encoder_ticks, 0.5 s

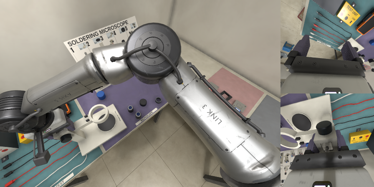R joints 110 -12 -106 81 -66 74 -102, 427 187 167, 0 0 -100, -15 99 0, 46. L joints 104 73 -86 101 97 -106 63, 460 459 254, 0 0 -100, 56 -83 0, 94. Torso joints 223. Base. Camera 222 -29 575, 48 -22 -85, -42 -91 0
3302,1914,843,2971,1293,2894,888,46,3229,2883,1067,3201,3157,842,2769,94,223,0,0,2048

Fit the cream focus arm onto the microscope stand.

3302,1914,844,2971,1293,2894,888,62,3229,2883,1067,3201,3157,842,2769,94,223,0,0,2048
